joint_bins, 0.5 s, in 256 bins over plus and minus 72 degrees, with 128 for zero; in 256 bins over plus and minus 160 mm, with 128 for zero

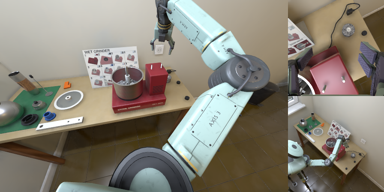R joints 44 113 -71 79 -88 93 46, 855 -11 1108, 44 -2 -90, -12 -99 -3, 96. Torso joints 616. Base. Head 8 47. Camera 235 11 1345, 68 9 -73, 14 -99 0

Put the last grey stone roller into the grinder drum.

144 105 126 138 112 93 97 204 128 128 128 128 128 128
